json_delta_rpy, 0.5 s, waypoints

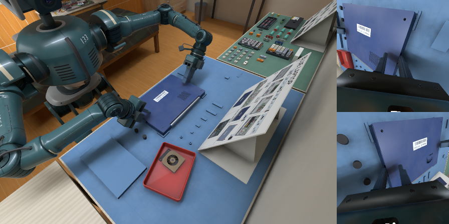R 419 53 39, -1 58 -82, 0 82 58, 31. L 420 342 40, -1 -56 -83, -1 83 -56, 30. Base. Camera 800 -222 594, -44 48 -76, 77 64 -3

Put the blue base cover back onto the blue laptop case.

{"right": {"position": {"x": -0.4, "y": -10.1, "z": 5.2}, "rotation": {"roll": 0.3, "pitch": 0.6, "yaw": 0.2}}, "left": {"position": {"x": 0.3, "y": 10.4, "z": 4.3}, "rotation": {"roll": -0.6, "pitch": -0.4, "yaw": -0.1}, "grip": 0.27}}
